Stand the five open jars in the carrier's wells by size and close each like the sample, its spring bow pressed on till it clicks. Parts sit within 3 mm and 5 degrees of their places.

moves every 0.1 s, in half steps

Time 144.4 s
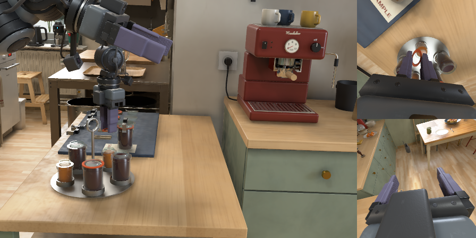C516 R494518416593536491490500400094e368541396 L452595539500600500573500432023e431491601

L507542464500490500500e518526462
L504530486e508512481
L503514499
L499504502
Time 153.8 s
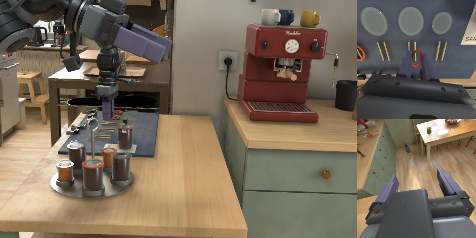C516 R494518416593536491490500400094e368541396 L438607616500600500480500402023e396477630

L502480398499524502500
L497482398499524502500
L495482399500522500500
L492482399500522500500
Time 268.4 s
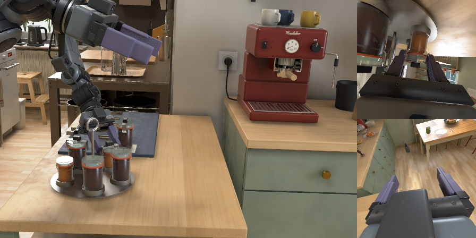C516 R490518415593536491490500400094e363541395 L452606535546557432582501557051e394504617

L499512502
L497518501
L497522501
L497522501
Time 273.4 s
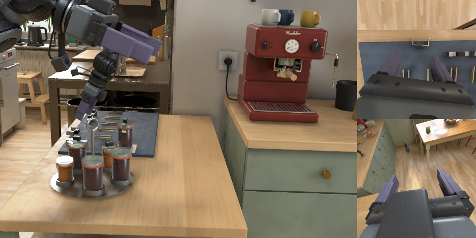C516 R490518414593536491490500400094e363541395 L415604610457590507517500599068e399486623

L448528525504484527500
L453530522504486524500
L470528514502492516500
L484524506500496507500
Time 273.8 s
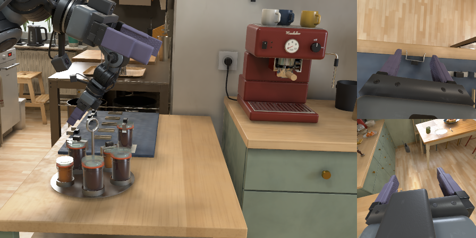C516 R490518414593536491490500400094e363541395 L406610614444583504508501600068e403493618

hold
L499504502501500503500
hold
hold
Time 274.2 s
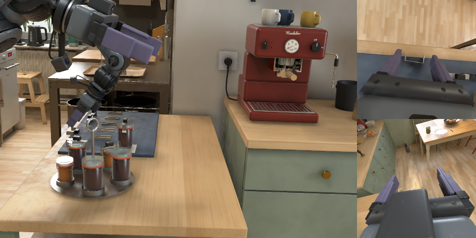C516 R490518414593536491490500400094e363541395 L406611614443582504508500600068e404495617

L498506499
L498514499
L499524497500498500500
L502532497
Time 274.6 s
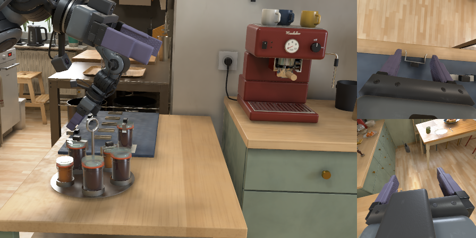C516 R490518414593536491490500400094e363541395 L406615614442582504507500600068e405497615

L499528497500498500500
L499518497
L502508501
hold
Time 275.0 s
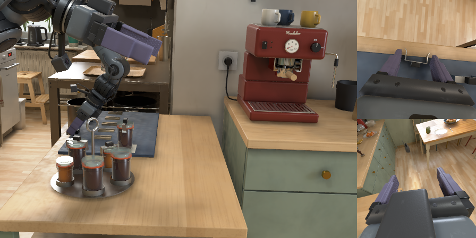C516 R490518414593536491490500400094e363541395 L406618613442582503506500600068e406500613

hold
L498500499501500498460
L500500500501500498460
L500500500500500500460
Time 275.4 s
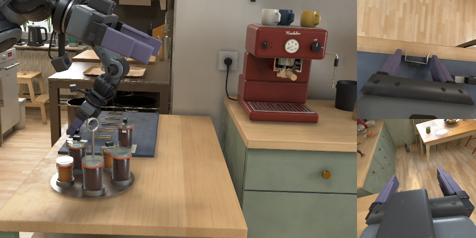C516 R490518415593536491490500400094e363541395 L406618613443582504506500600068e406500613

L500500500
hold
L499500502500500500460
L500500500500500500490
L500500500500500500490
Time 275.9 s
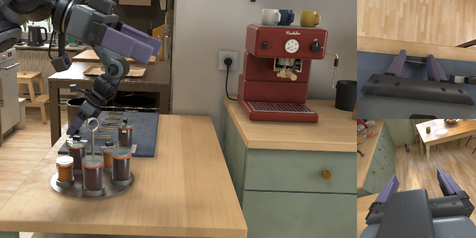C516 R490518414593536491490500400094e363541395 L406618613443582504506500600051e406500613

L500500500500500500490
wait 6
L500488500
L501476496
L504464483498502492500
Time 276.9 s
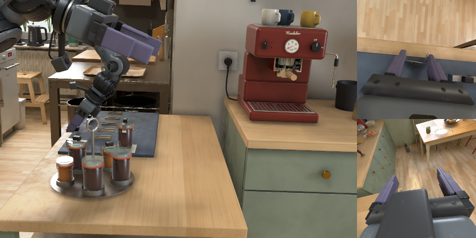C516 R490518414593536491490500400094e363541395 L406615613444583504507500600051e405498615

L509456465498506484500
L512458446498508475500
L515464429496508469500
L516470424495510468500
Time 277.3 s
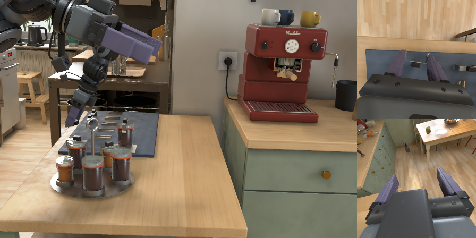C516 R490518415593536491490500400094e363541395 L409606600462592505513500599051e396488624

L517474423495510468500e472470520
L516476420493510467500
L518476421493512467500
L515476422491512466500
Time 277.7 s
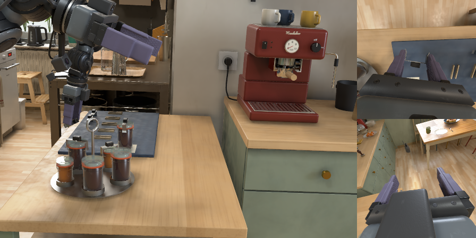C516 R490518415593536491490500400094e363541395 L412600582487599503522500598051e390484627

L515474422491510466500
L515474422490510467500
L516476420490510467500
L519476419489510466500
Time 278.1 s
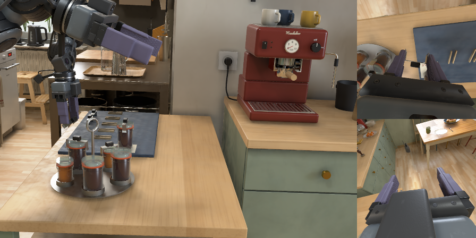C516 R490518415593536491490500400094e363541395 L416595564512599496529500596051e386483628

L517476418489512466500
L515478419487512468500
L515480419487510468500e496520495
L517480418487510468500
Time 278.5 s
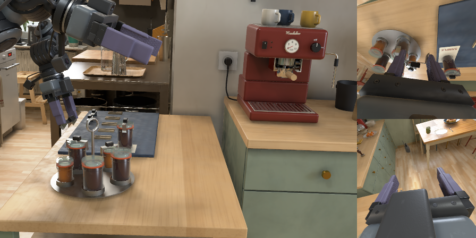C516 R490518415593536491490500400094e363541395 L419590546535593485537501593051e385487628

L517482418486512467500
L515486419486512467500
L515488419486512467500
L516494420486510467500
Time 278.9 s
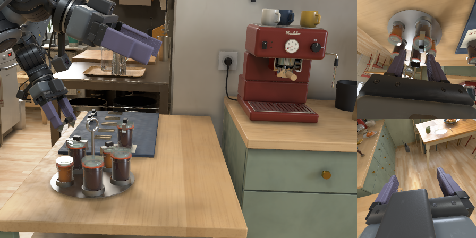C516 R490518415593536491490500400094e363541395 L422587531551582474544501590051e386500622

L516500420483510467500e512580448
L512512419485510469500e513578444
L511522424485510471500e507570442
L509540439486508477500e503558447
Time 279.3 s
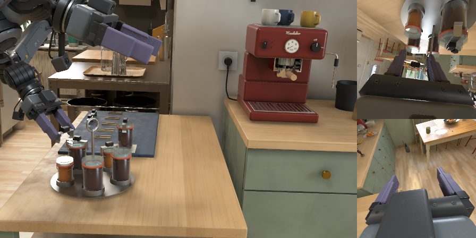C516 R490518414593536491490500400094e363541395 L425589513565565461551501586051e388516610

L506552458491506485500e503546454
L503546478495504492500
L501530491498502496500
L500516500
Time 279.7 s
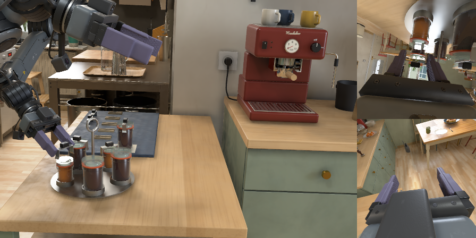C516 R490518414593536491490500400094e363541395 L426599507569557456553501585051e388523603

hold
L500500500
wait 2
L500502500
L501506498
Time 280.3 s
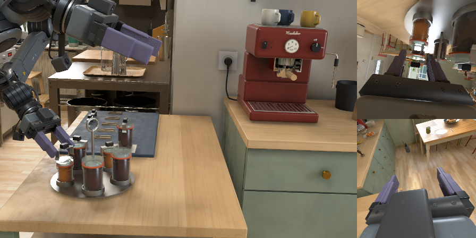C516 R490518414593536491490500400094e363541395 L426599507569557456553501585051e388524603

L501510498
L500512500
L499512502
L500510500
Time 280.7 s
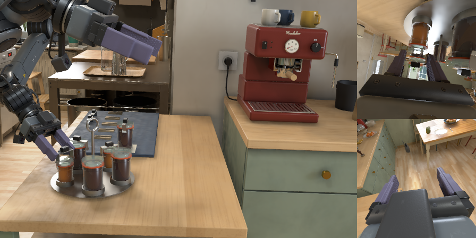C516 R490518415593536491490500400094e363541395 L426601507569557456553501585051e387524602

L500510500
L500512500
L500512500
L500510500
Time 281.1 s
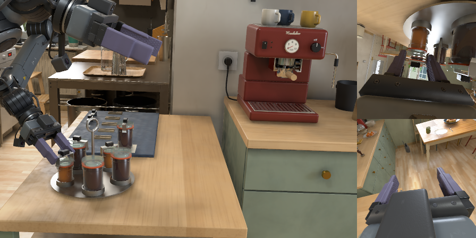C516 R490518415593536491490500400094e363541395 L426604507569557456553501585051e387525601

L500510500
L500512500
L500512500
L500510500
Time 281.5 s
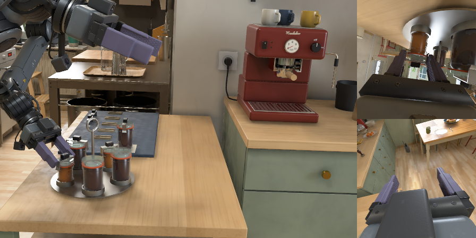C516 R490518415593536491490500400094e363541395 L426606507569557456553501585051e387526600

L500512500
L500518500
L500522500
hold
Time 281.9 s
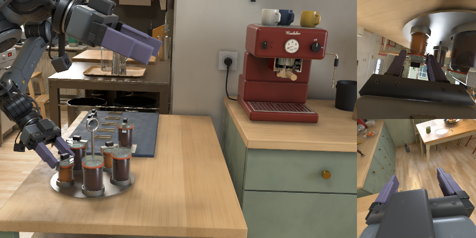C516 R490519415593536491490500400094e363541395 L426607507570555455553501585051e386527599

L500518500
L500512500
L500508500e512496500
L501502498
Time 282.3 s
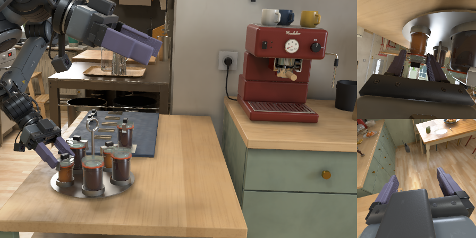C516 R490519415593536491490500400094e363541395 L426607508570556455553501585051e387527600

L501498498
L500494500
hold
hold
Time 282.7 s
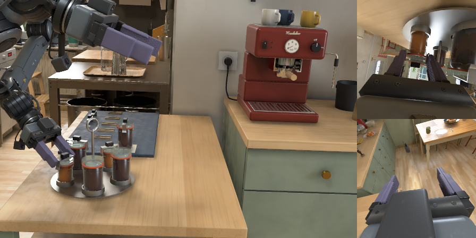C516 R490518414593536491490500400094e363541395 L426606507569557456553501585051e388526600

hold
L501502498
L500504500500500500512
hold
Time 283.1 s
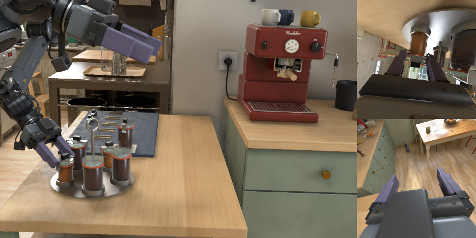C516 R490518414593536491490500400094e363541395 L426606507569557456553501585051e388526600

hold
L500500500
hold
hold
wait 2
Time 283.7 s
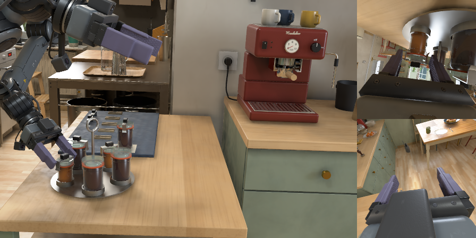C516 R490518415593536491490500400094e363541395 L426606507569557456553501585063e388526600

L498490499
L500474500
L502454504
L507440512502498501500
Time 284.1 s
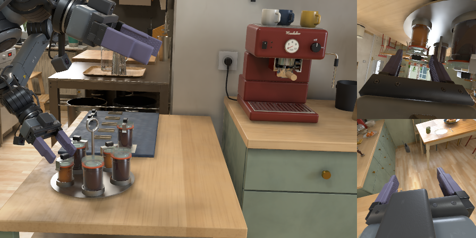C516 R490518414593536491490500400094e363541395 L426601508569557456553501585063e387524603

L518438531504496505500e512458541
L526448555507494512477
L527464580509490515500
L520478597508488517500
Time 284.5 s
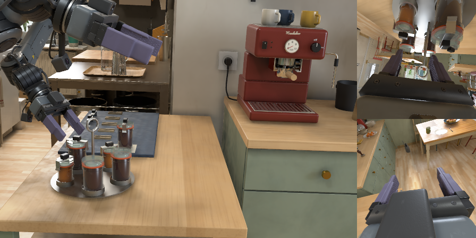C516 R490518415593536491490500400094e363541395 L431589519566565463549500587063e389512614

L508490605510488518500
L498498609510488518500e477414554
L489504608509488520500e472416546
L485508607509488520500e464420541
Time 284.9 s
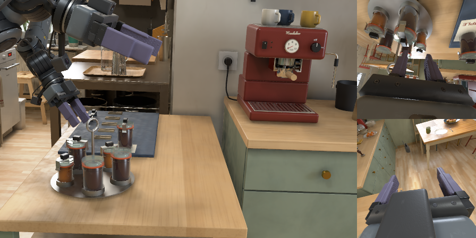C516 R490518415593536491490500400094e363541395 L431588543559576473540501591040e383493626

L482510608509488520500e462426533
L481514607507488522500
L479516606507488522500
L479516606507488522500
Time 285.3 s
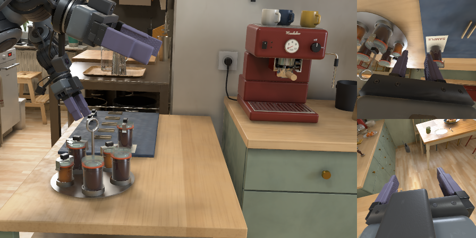C516 R490518415593536491490500400094e363541395 L427591567549586483531501595040e375478632

L482516605506488520500
L481518607506488520500
L482518605505488522500
L483518603505486522500
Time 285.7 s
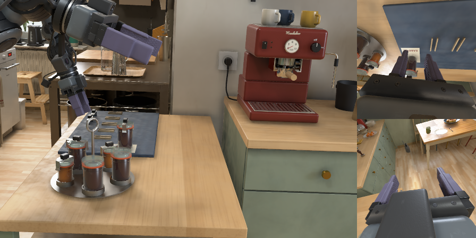C516 R490518415593536491490500400094e363541395 L422595590536593491522501597040e368469634

L484518604505486522500
L486518606505488522500
L486516606503488521500
L486516606503488521500
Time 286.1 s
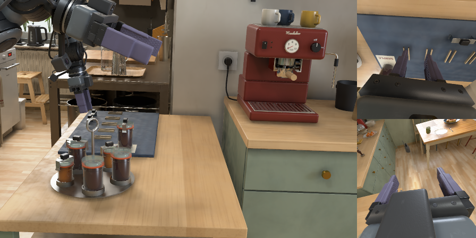C516 R490518415593536491490500400094e363541395 L419599614521598496512501599040e367467634

L487518604503488521500
L488520599503488521500
L489522591501490520500
L491524576501492517500
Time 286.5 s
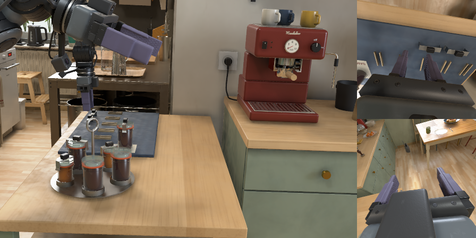C516 R490518415593536491490500400094e363541395 L417603636505600499503501600040e372471633

L494524549501494510500
L498520525501496506500
L498512511
hold
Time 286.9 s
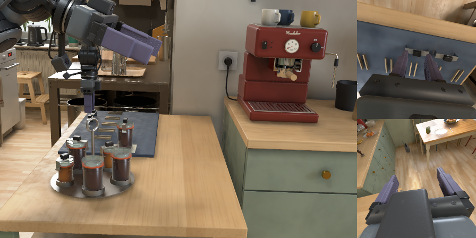C516 R490518414593536491490500400094e363541395 L416607643500600499500501600040e376475632

L500500500
hold
L500502500
L500512500
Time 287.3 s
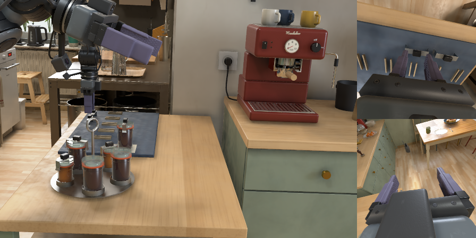C516 R490518414593536491490500400094e363541395 L416607643500600499500501600040e376475632

L498524499500498500500
L499530497e520516494
L500528500500498500500
L502514501
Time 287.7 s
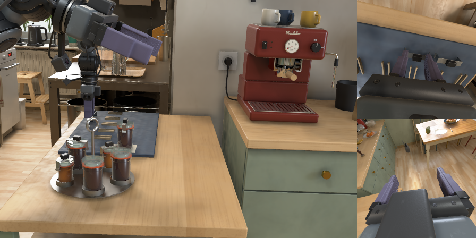C516 R490518414593536491490500400094e363541395 L416613643500600499499501600040e379479631

L497504501
hold
L500500500500500500460
hold
hold
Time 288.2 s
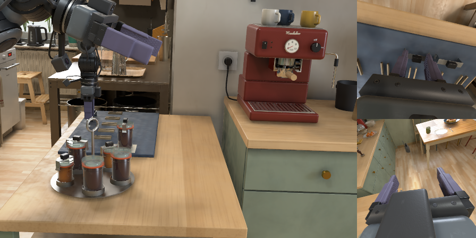C516 R490518414593536491490500400094e363541395 L416614643500600499498501600040e379479631

hold
hold
hold
hold
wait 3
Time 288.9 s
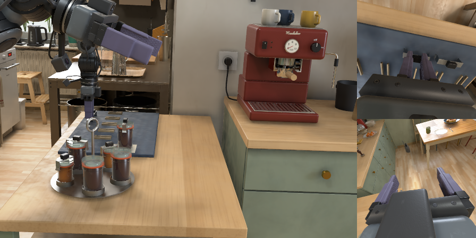C516 R490518415593536491490500400094e363541395 L416614643500600499498501600021e379479631

L500490500
L502476497
L511466483500506500500
L522462466500512500500
